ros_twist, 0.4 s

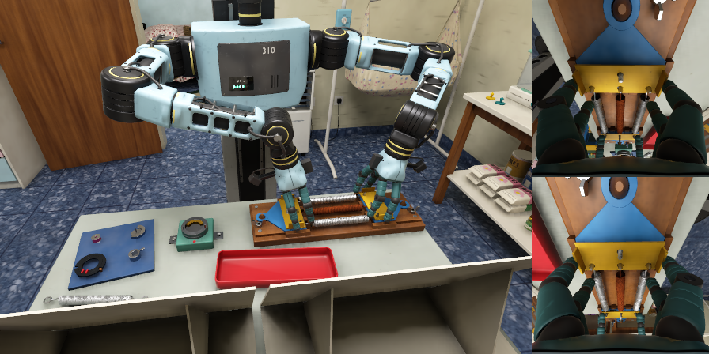R 421 53 37, 1 26 -97, -100 7 0, 106, tips 19 -61 131, 19 61 132, -19 47 135, -19 -47 135. L 432 237 37, -2 -26 -96, 100 -6 0, 107, tips 19 61 131, 19 -62 132, -19 -48 135, -19 49 135. Base. Camera 997 -133 535, -81 15 -56, 19 98 -1

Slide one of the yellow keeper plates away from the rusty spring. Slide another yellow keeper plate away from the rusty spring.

right_twist: {linear: {x: 0.000, y: 0.001, z: 0.019}, angular: {x: 0.00, y: 0.00, z: 0.00}}
right_gripper: {position: 0.091}
right_thumb: {thumb_x: 0.000, thumb_y: 0.007, thumb_z: 0.000}
right_index: {index_x: 0.000, index_y: -0.005, index_z: -0.001}
right_middle: {middle_x: 0.000, middle_y: -0.007, middle_z: -0.002}
right_ring: {ring_x: 0.000, ring_y: 0.007, ring_z: -0.002}
left_twist: {linear: {x: 0.000, y: 0.001, z: 0.018}, angular: {x: 0.00, y: 0.00, z: 0.00}}
left_gripper: {position: 0.091}
left_thumb: {thumb_x: 0.000, thumb_y: 0.000, thumb_z: 0.000}
left_index: {index_x: 0.000, index_y: 0.002, index_z: -0.003}
left_middle: {middle_x: 0.000, middle_y: 0.003, middle_z: -0.001}
left_ring: {ring_x: 0.000, ring_y: -0.003, ring_z: -0.001}
cmd_vel: {linear: {x: 0.000, y: 0.000}, angular: {z: 0.000}}
